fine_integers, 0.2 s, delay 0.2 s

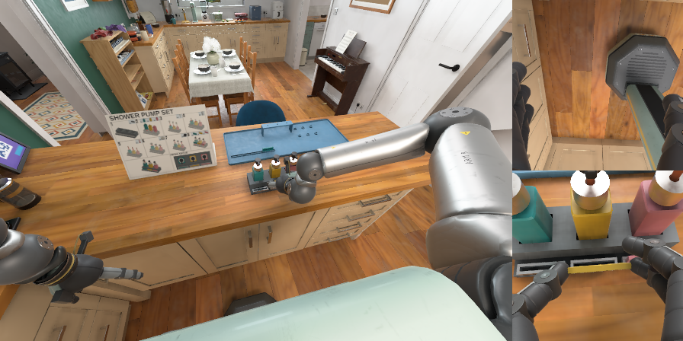R 541 -215 1031, 71 -6 -70, -1 -100 7, 58, tips 0 -37 145, 23 32 146, 0 39 147, -23 89 140. L 300 362 1038, 0 0 -100, 0 -100 0, 126, tips 0 76 145, 23 -74 147, 0 -74 147, -23 -74 147. Base. Camera 132 -16 1589, 65 -14 -75, -22 -98 0
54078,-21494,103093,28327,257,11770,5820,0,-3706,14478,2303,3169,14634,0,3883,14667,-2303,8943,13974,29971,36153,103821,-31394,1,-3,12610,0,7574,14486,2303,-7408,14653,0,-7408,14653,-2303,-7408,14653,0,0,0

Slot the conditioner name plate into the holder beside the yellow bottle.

56346,-21434,99652,28357,291,11801,4269,0,-2602,14269,2303,2736,14532,0,2669,14462,-2303,9110,13842,29864,36122,103858,-31393,2,-19,12610,0,7576,14485,2303,-7409,14653,0,-7409,14653,-2303,-7409,14653,3,-20,-2
